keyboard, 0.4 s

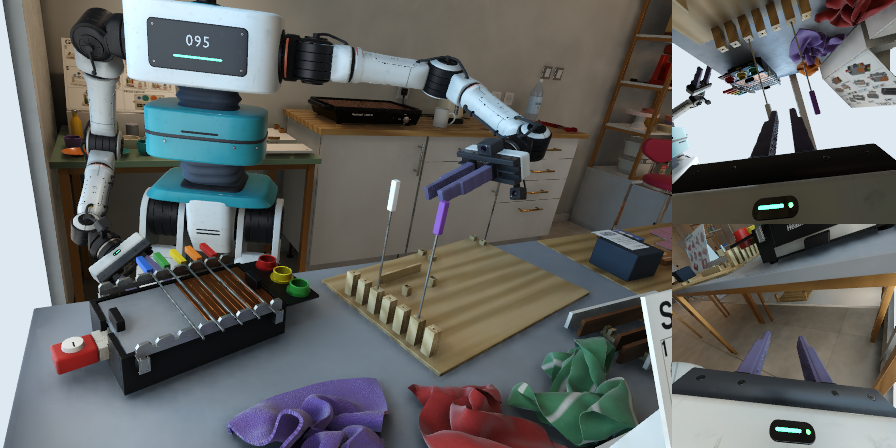R -310 565 828, 84 39 -39, -54 43 -73, 50. L 204 225 727, -78 31 -54, 52 -14 -84, 22. Base. Camera 1241, 4 38 92, 99 -11 0

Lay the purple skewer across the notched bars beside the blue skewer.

L> d19 r1 s54 i1 q4 j10
